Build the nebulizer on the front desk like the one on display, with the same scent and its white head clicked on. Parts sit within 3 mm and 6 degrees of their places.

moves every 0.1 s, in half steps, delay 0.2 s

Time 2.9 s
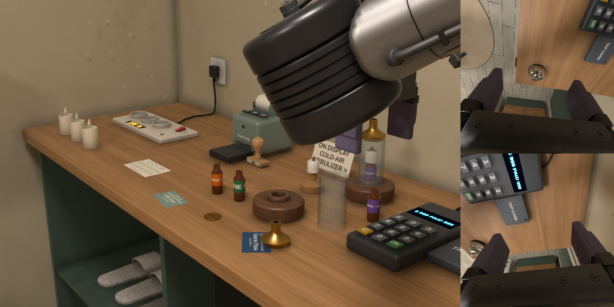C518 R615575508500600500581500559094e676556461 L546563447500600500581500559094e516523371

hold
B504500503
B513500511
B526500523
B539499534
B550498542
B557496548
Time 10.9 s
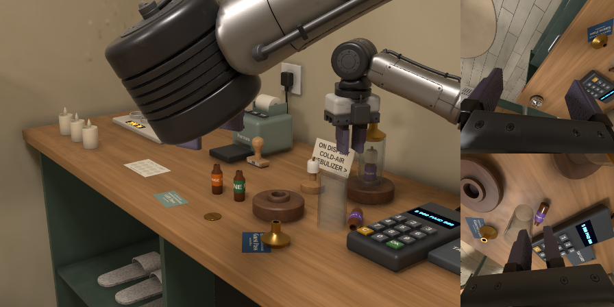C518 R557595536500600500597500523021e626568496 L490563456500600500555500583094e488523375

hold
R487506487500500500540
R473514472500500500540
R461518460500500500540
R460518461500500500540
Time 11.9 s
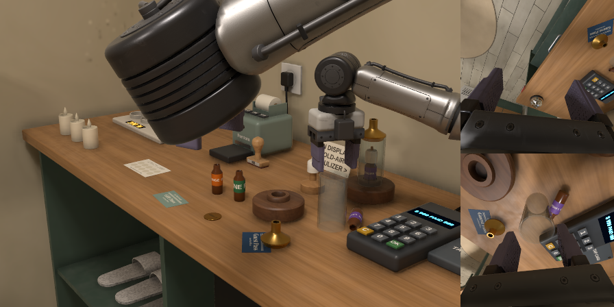C518 R548600527500600500597500523066e620568490 L490563456500600500555500583094e488523375

hold
hold
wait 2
R501518502
R501538502502500499500
R501548502
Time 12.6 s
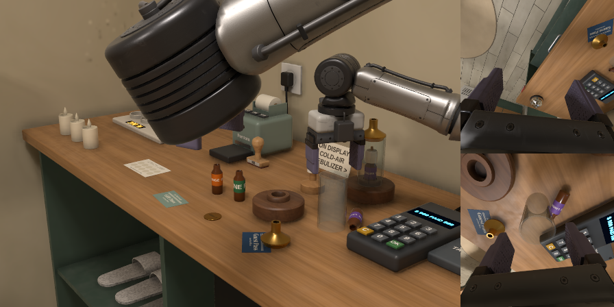C518 R547601527500600500597500523078e620568490 L490563456500600500555500583094e488523375

R500548500500500500489
R500536500
R500522500
R500512500
R500508500
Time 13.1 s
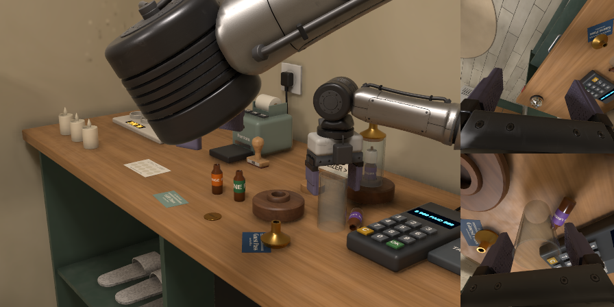C518 R548613527500600500597500523067e620568489 L490563456500600500555500583094e488523375

hold
hold
R500500500500500500485
hold
hold
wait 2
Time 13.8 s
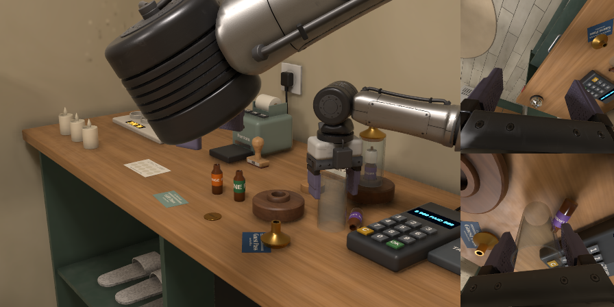C518 R548614527500600500597500523066e620568489 L490563456500600500555500583094e488523375

hold
R500500500500500500493
R500500500500500500504
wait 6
R500472500
R497444499
R489420502
R475412501
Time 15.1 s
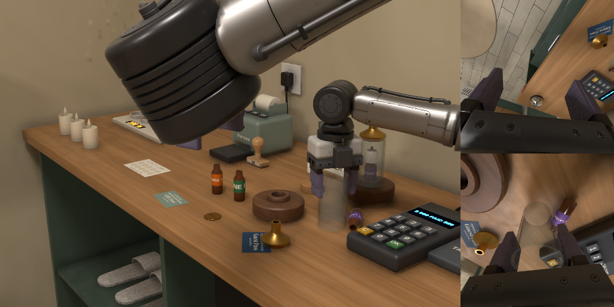C518 R548610527500600500597500523057e620568490 L490563456500600500555500583094e488523375

R442436505
R408468507
R392494508
R392508508
R397520507
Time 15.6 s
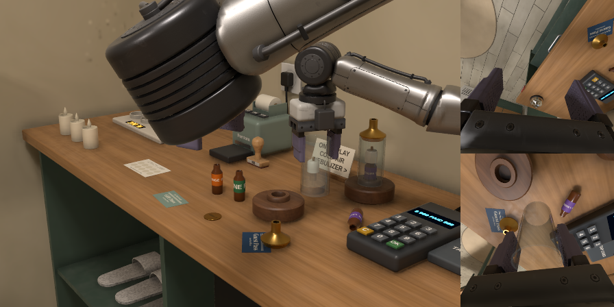C518 R533595528501600500597500523057e602563494 L490563456500600500555500583094e488523375

R398528506
R408538507
R417546507
R438550506
R457548503
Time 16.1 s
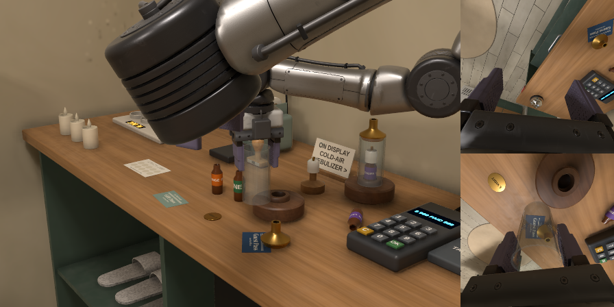C518 R508601530501600500597499523057e582551497 L490563456500600500555500583094e488523375

R479540501
R491530501
R498520501
R500510500
hold
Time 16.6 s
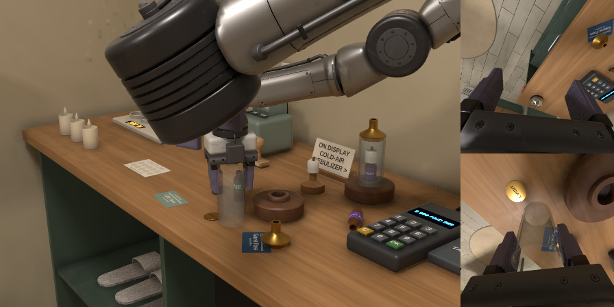C518 R498613530500600500597500523057e566534501 L490563456500600500555500583094e488523375

hold
hold
R498500501500500500517
hold
R500500500
